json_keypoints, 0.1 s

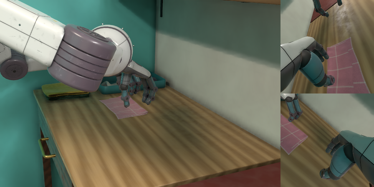R 660 23 121, -1 -1 -100, 96 26 -1, 62, tips 21 17 153, 30 99 154, 6 99 154. L 703 308 80, 10 6 -99, -41 91 2, 62, tips 21 -17 153, 30 -99 155, 6 -99 155. Base. Camera 288 -1158 543, 30 91 -30, 95 -31 1
{"right": {"points": [661.0, 24.1, 241.4, 620.9, 12.5, 121.7, 699.8, 34.0, 121.1], "thumb": [21.3, 16.7, 153.2], "index": [29.7, 98.6, 154.3], "middle": [5.7, 99.2, 154.2]}, "left": {"points": [691.7, 300.4, 198.9, 686.5, 345.6, 80.6, 719.8, 270.7, 78.9], "thumb": [21.3, -16.7, 152.9], "index": [29.6, -99.0, 154.5], "middle": [5.8, -99.2, 154.7]}, "base": [0.0, 0.0, 0.000]}

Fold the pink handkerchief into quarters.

{"right": {"points": [660.9, 24.3, 240.8, 620.5, 12.5, 121.1, 699.8, 34.2, 120.5], "thumb": [21.4, 16.5, 153.2], "index": [29.7, 98.8, 154.3], "middle": [5.8, 99.8, 154.1]}, "left": {"points": [683.7, 294.2, 194.7, 685.8, 338.7, 75.9, 711.9, 260.7, 75.6], "thumb": [21.3, -16.5, 152.9], "index": [29.6, -98.8, 154.5], "middle": [5.9, -99.8, 154.7]}, "base": [0.1, 0.2, 0.000]}
